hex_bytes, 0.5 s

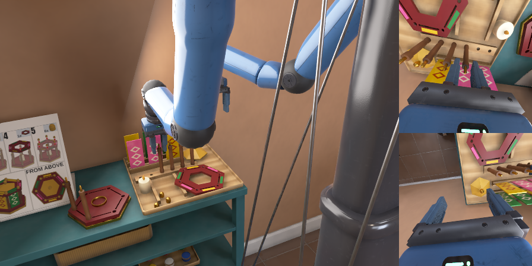R 29 446 1077, 0 100 0, -91 0 -42, 94. L -170 533 973, -6 99 16, -93 0 -37, 28. Base. Camera 1450, -2 44 90, 100 5 0

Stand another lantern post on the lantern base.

80080080080080080000082A7FD8FD800800800B47800800800
